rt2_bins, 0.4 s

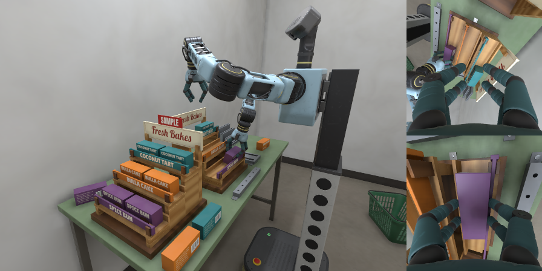R 331 84 101, 28 1 -96, -96 0 -28, 47, tips 18 -32 131, 19 31 131, -19 31 131, -19 -32 131. L 443 280 408, 9 -22 -97, 93 38 0, 28, tips 19 22 131, 19 -22 131, -19 -22 131, -19 22 131. Base. Camera -95 1050 532, 52 -80 -31, -84 -55 0

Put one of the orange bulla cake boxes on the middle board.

0 126 128 134 128 128 128 138 128 127 128 128 129 128 128 129 128 128 127 128 128 128 128 128 128 128 193 128 128 128 128 128 128 128 128 128 128 128 128 128 128 128
